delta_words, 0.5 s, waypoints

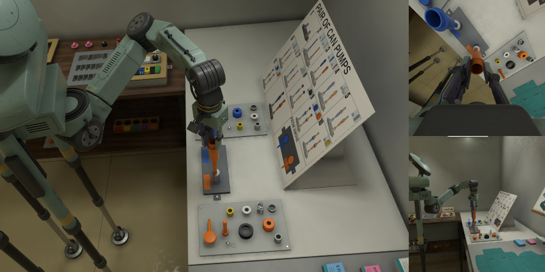R -32 823 670, 1 100 0, 79 -1 -61, 26. Base. Camera 1053, -5 77 64, 100 7 0

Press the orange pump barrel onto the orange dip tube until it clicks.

R left 1 down 3 away 1 tipaway 0 close 16
